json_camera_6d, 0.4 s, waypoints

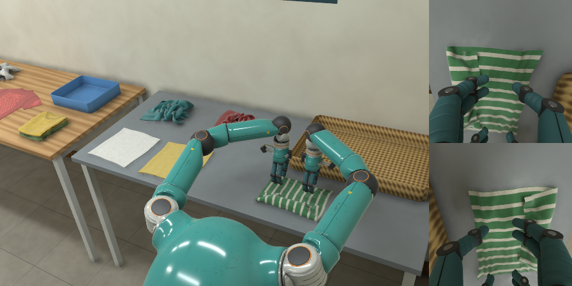R 373 162 1647, 6 85 53, -50 48 -72, 40, tips 0 -29 145, 12 28 146, -12 28 147. L 263 135 1706, 7 85 52, 50 -48 72, 39, tips 0 29 146, 12 -28 146, -12 -27 147. Base. Camera 1153, -10 -82 -56
{"right": {"position": [0.373, 0.162, 1.647], "rotation": [0.862, 0.219, -0.456, -0.502, 0.484, -0.717], "gripper": 0.040, "thumb": [0.000, -0.029, 0.145], "index": [0.012, 0.028, 0.146], "middle": [-0.012, 0.028, 0.147]}, "left": {"position": [0.263, 0.135, 1.706], "rotation": [-0.864, -0.206, 0.459, 0.497, -0.483, 0.720], "gripper": 0.039, "thumb": [0.000, 0.029, 0.146], "index": [0.012, -0.028, 0.146], "middle": [-0.012, -0.027, 0.147]}, "base": [0.000, 0.000, 0.000]}

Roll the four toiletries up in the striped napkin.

{"right": {"position": [0.395, 0.145, 1.681], "rotation": [0.863, 0.222, -0.454, -0.498, 0.531, -0.686], "gripper": 0.045, "thumb": [0.000, -0.032, 0.145], "index": [0.012, 0.030, 0.146], "middle": [-0.012, 0.031, 0.147]}, "left": {"position": [0.285, 0.119, 1.740], "rotation": [-0.865, -0.206, 0.458, 0.492, -0.530, 0.691], "gripper": 0.045, "thumb": [0.000, 0.031, 0.146], "index": [0.012, -0.030, 0.146], "middle": [-0.012, -0.030, 0.147]}, "base": [0.000, 0.000, 0.000]}
